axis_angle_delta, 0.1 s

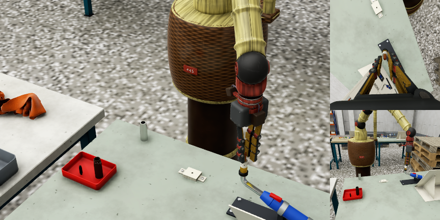R 604 436 221, 0 0 -100, -92 40 0, 19. Base. Camera 1686 933 1209, -67 -47 -58, -56 83 -3

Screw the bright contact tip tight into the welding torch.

position: -0.3 0.0 0.1; rotation: 0.00 0.00 1.00 32.0
base: 0.0 0.0 0.0
